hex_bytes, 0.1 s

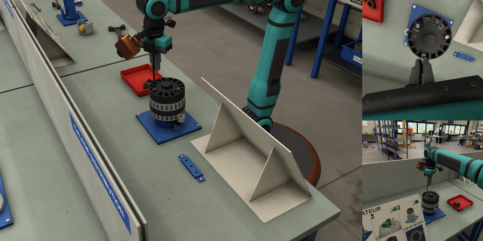R -92 635 1127, 0 100 1, 88 1 -47, 4. Base. Camera 894, 0 61 79, 100 1 0

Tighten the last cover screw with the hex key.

800800800800800800FFF800800800
